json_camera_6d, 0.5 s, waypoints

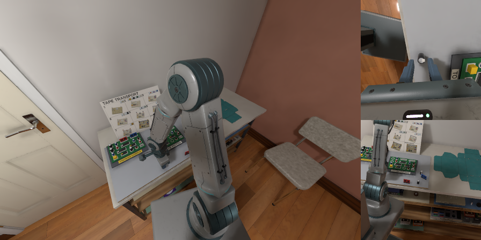R -103 253 693, 0 72 69, -55 -58 60, 29. Base. Camera 727, 0 -72 -69
{"arm": {"position": [-0.103, 0.253, 0.693], "rotation": [-0.836, 0.377, -0.400, -0.549, -0.578, 0.603], "gripper": 0.029}, "base": [0.000, 0.000, 0.000]}

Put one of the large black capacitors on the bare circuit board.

{"arm": {"position": [-0.104, 0.270, 0.711], "rotation": [-0.840, 0.375, -0.392, -0.543, -0.585, 0.602], "gripper": 0.029}, "base": [0.000, 0.000, 0.000]}
